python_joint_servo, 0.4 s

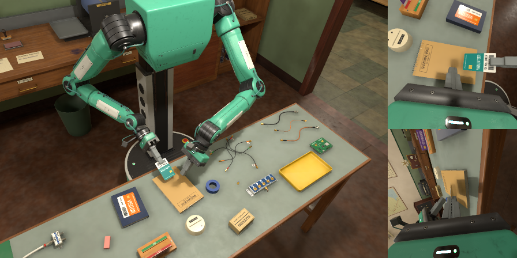R joints -35 26 -10 128 -16 -29 -55, 405 -261 69, 88 10 -46, -46 -4 -89, 0. L joints 46 5 -75 84 -127 57 -15, 507 -206 69, 7 -59 -81, -99 -10 -1, 0. Torso joints 747. Camera 1101 -622 1061, -56 43 -71, 55 83 6
right.servo_j([-0.614, 0.446, -0.171, 2.236, -0.277, -0.511, -0.962])
right.gripper.move(0.000)
left.servo_j([0.803, 0.089, -1.312, 1.470, -2.211, 1.003, -0.258])
left.gripper.move(0.000)
torso.move(0.747)

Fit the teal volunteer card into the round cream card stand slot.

right.servo_j([-0.291, 0.609, -0.244, 2.311, 0.098, -1.024, -1.004])
left.servo_j([0.783, 0.340, -1.279, 1.774, -2.175, 1.058, -0.224])
